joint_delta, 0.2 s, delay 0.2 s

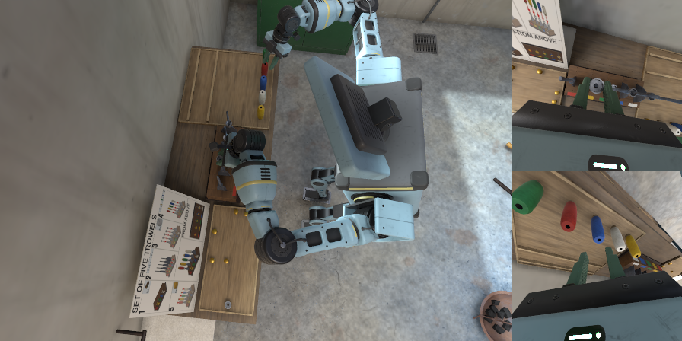R joints 98 90 -68 116 101 -72 -21, 436 -415 178, 29 30 -91, -72 69 0, 32. L joints 132 24 -91 100 -102 85 77, 565 71 272, 50 0 -87, 0 -100 0, 25. Torso joints 422. Base. Camera 425 428 1282, 1 -31 -95, -99 -11 2

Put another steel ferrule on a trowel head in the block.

L456505474525448472531476 B500500500
